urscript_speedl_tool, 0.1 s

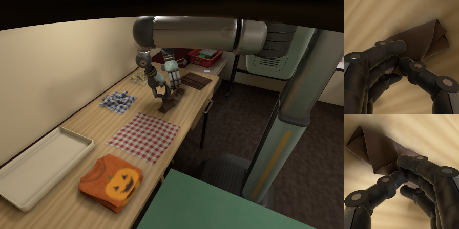R 23 592 982, 23 91 -35, 19 -40 -90, 0, tips 0 -5 143, 23 4 145, 0 12 147, -23 3 144. L -33 592 868, 43 90 3, -83 41 -37, 0, tips 0 5 142, 23 -4 144, 0 -12 147, -23 -4 145. Base. Camera 1446, 0 64 77, 100 -1 0

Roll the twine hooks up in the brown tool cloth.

speedl(in_tool([-0.026, -0.029, 0.004, 0.00, 0.00, 0.00]), a=5) # right
rq_move(255) # right
set_thumb([0.000, 0.000, 0.000]) # right
set_index([0.000, 0.000, 0.000]) # right
set_middle([0.000, 0.000, 0.000]) # right
set_ring([0.000, 0.000, 0.000]) # right
speedl(in_tool([-0.028, 0.034, 0.012, 0.00, 0.00, 0.00]), a=5) # left
rq_move(254) # left
set_thumb([0.000, 0.000, 0.000]) # left
set_index([0.000, 0.000, 0.000]) # left
set_middle([0.000, 0.000, 0.000]) # left
set_ring([0.000, 0.000, 0.000]) # left
set_base([0.000, 0.000, 0.00])
